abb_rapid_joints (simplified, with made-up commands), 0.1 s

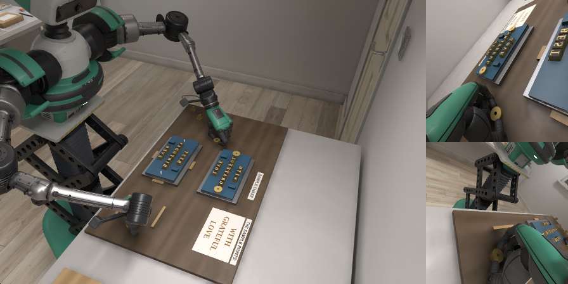R joints 90 58 -99 79 123 -90 -118, 444 -297 8, -2 2 -100, -70 71 3, 12, tips 17 27 106, 18 64 108, 6 43 74, -10 40 66, -21 39 59. L joints 93 57 -105 106 59 -37 34, 542 155 8, 3 -1 -100, -85 52 -4, 12, tips 17 -27 106, 18 -64 108, 6 -44 74, -10 -40 66, -21 -39 59. Torso joints 215. Base. Camera 859 -797 832, -26 73 -63, 93 36 3
T_ROB_R: MoveAbsJ [89.9,58.4,-98.7,79.5,123.5,-90.1,-118.1], v10, fine, tool0;
T_ROB_R: g_MoveTo 11.6;
T_ROB_R: Set_thumb [17.2,27.1,105.7];
T_ROB_R: Set_index [17.6,64.3,107.8];
T_ROB_R: Set_middle [6.1,43.2,73.6];
T_ROB_R: Set_ring [-9.8,40.2,65.6];
T_ROB_R: Set_little [-21.4,38.9,59.3];
T_ROB_L: MoveAbsJ [93.2,56.7,-104.8,106.4,59.2,-36.9,33.5], v10, fine, tool0;
T_ROB_L: g_MoveTo 12.3;
T_ROB_L: Set_thumb [17.1,-26.7,105.8];
T_ROB_L: Set_index [17.6,-64.3,107.5];
T_ROB_L: Set_middle [6.2,-43.7,74.0];
T_ROB_L: Set_ring [-9.9,-40.3,65.5];
T_ROB_L: Set_little [-21.5,-38.9,59.1];
Set_torso [215.1];
Set_base [0.0,0.0,0.0];

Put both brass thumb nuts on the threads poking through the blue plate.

T_ROB_R: MoveAbsJ [90.0,58.4,-98.6,79.6,123.5,-90.3,-118.0], v10, fine, tool0;
T_ROB_R: g_MoveTo 0.0;
T_ROB_R: Set_thumb [17.2,31.4,104.1];
T_ROB_R: Set_index [18.4,59.0,105.0];
T_ROB_R: Set_middle [6.1,43.2,70.7];
T_ROB_R: Set_ring [-9.8,40.2,62.9];
T_ROB_R: Set_little [-20.4,38.9,56.3];
T_ROB_L: MoveAbsJ [93.4,56.8,-104.7,106.5,59.4,-37.0,33.4], v10, fine, tool0;
T_ROB_L: g_MoveTo 0.0;
T_ROB_L: Set_thumb [17.1,-31.1,104.3];
T_ROB_L: Set_index [18.5,-58.8,105.0];
T_ROB_L: Set_middle [6.2,-43.7,71.3];
T_ROB_L: Set_ring [-9.9,-40.4,62.8];
T_ROB_L: Set_little [-20.6,-38.9,56.2];
Set_base [0.0,0.1,0.0];
